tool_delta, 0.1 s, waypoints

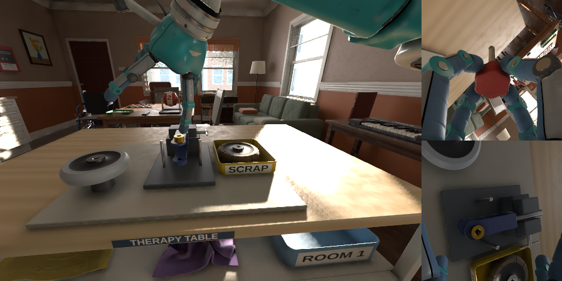R -95 23 305, -54 73 43, 64 1 77, 126, tips 0 -82 118, 82 0 117, 0 82 118, -82 0 117. L -449 -25 244, -28 68 68, -96 -17 -23, 27, tips 0 20 123, 20 0 123, 0 -21 122, -21 0 122. Camera 234, 0 35 94, 100 0 0

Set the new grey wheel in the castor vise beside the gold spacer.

R504433546500501500499t500500499i500500500m500500501r500500500 L500500499500501500485t500485492i479502489m498521489r522502489
